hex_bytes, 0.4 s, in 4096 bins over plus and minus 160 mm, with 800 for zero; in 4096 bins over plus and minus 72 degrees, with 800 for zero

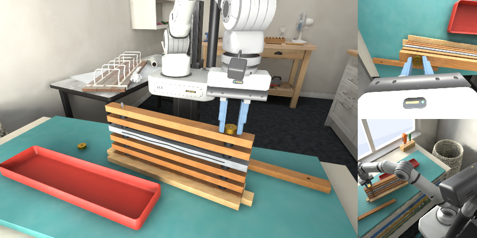R 114 215 386, 0 100 0, -97 0 23, 26. Base. Camera 429, 0 45 89, 100 -1 0

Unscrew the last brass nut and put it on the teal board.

7FC8038078018002CCFFD800800800
